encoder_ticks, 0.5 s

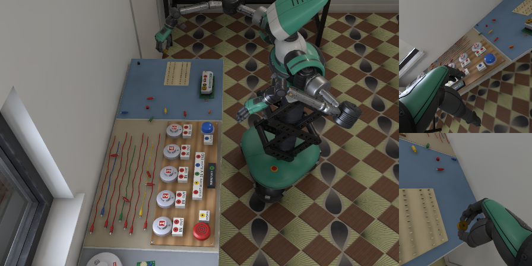R joints 107 55 -98 63 108 -56 -24, 662 -368 115, 0 -1 -100, 89 46 0, 18, tips 15 31 124, 24 64 125, 6 63 124, -10 42 56, -22 42 51. L joints 99 110 -59 128 106 -77 7, 359 375 245, 0 0 -100, -97 26 0, 96, tips 15 12 123, 21 -106 124, 4 -106 125, -13 -107 122, -28 -104 102. Torso joints 219. Base. Camera 788 1503 1563, -10 -63 -77, -98 20 -4
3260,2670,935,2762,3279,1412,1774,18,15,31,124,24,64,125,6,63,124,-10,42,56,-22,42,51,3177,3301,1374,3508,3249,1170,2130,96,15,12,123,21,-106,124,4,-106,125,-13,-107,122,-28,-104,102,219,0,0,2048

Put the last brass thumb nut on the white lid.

3212,2677,1016,2800,3444,1210,1348,3,17,44,119,23,56,123,6,56,122,-11,42,56,-21,41,52,3177,3301,1373,3508,3249,1170,2129,96,15,12,123,21,-106,124,4,-106,125,-13,-107,122,-28,-104,102,219,0,0,2048
